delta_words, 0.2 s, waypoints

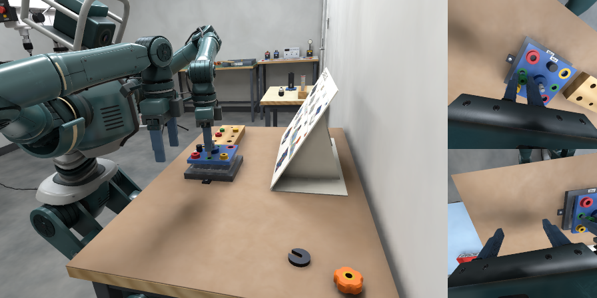R -145 231 608, -1 100 0, 16 0 99, 81. L -66 295 779, -1 100 0, 0 0 100, 18. Base. Camera 395, -3 37 93, 100 7 0

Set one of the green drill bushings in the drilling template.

R right 0 L left 1 down 7 near 1 tipaway 0 close 18
